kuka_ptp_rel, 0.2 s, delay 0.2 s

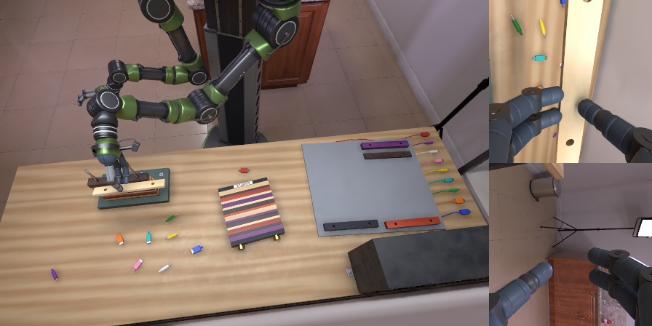R joints 50 -20 135 0 -80 0, 359 -553 967, 62 -74 -26, 17 -20 97, 34, tips 0 -26 146, 12 25 146, -12 25 146. L joints -39 49 82 118 83 45, 705 -71 1174, 49 25 -84, 74 38 55, 14, tips 0 16 144, 12 -15 145, -12 -15 144. Torso joints 608. Base. Camera 899 387 1923, -45 -15 -88, -32 95 0

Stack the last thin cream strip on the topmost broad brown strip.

R: GRIP(34.0)
L: PTP_REL {A1 -0.66, A2 1.30, A3 -1.72, A4 1.69, A5 1.80, A6 0.84}
L: GRIP(0.0)
